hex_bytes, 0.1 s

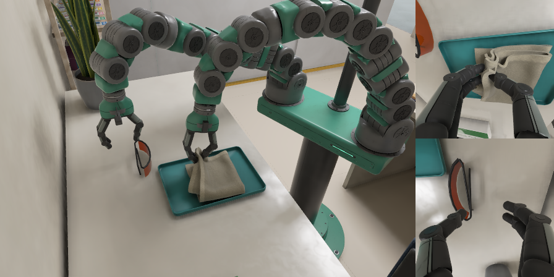R -256 602 729, -2 100 -3, -94 -3 -34, 65, tips 0 -42 146, 12 40 147, -12 40 147. L -28 628 683, -14 97 -19, 97 17 17, 4, tips 0 14 145, 12 -6 147, -12 -7 147. Camera 692, 0 63 77, 100 0 0

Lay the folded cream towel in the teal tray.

8008008008008008007B3800800800800800800800800800800800800800800800ABD8008698048007967FE8007B1800
